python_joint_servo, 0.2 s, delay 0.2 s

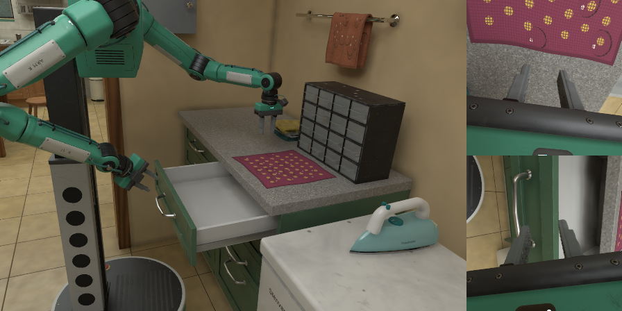R joints -60 22 -16 120 20 -10 71, 150 -162 910, 62 42 -66, 62 25 74, 40. L joints 53 14 -65 72 52 -90 -30, 639 55 1015, 0 -1 -100, -99 -17 0, 39. Torso joints 904. Base. Camera 151 -1316 1485, 23 90 -38, 97 -23 5
right.servo_j([-1.054, 0.385, -0.274, 2.101, 0.352, -0.178, 1.237])
right.gripper.move(0.040)
left.servo_j([0.920, 0.248, -1.142, 1.264, 0.907, -1.572, -0.526])
left.gripper.move(0.039)
torso.move(0.904)
base.move(0.000, 0.000, 0.000)

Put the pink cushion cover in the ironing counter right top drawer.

right.servo_j([-1.018, 0.034, -0.202, 2.374, 0.056, -0.810, 1.261])
left.servo_j([0.920, 0.247, -1.142, 1.261, 0.907, -1.571, -0.528])
